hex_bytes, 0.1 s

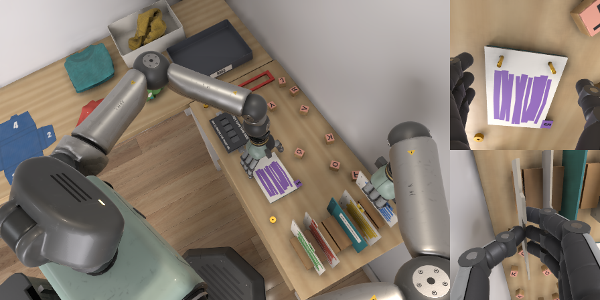R 283 903 297, -2 100 -1, -89 -2 -45, 0, tips 0 -8 143, 23 6 146, 0 7 146, -23 7 146. L -27 1045 491, 4 100 -2, 86 -2 51, 121, tips 0 71 145, 23 -65 147, 0 -67 146, -23 -70 147. Base. Camera 1892, -14 88 45, 99 15 0

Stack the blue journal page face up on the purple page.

7AD8046FE7E9802800FFF8008008008008008008008008008008008007BA82476E77D7E485E03F8008008008008008008008008008008117FF800800800
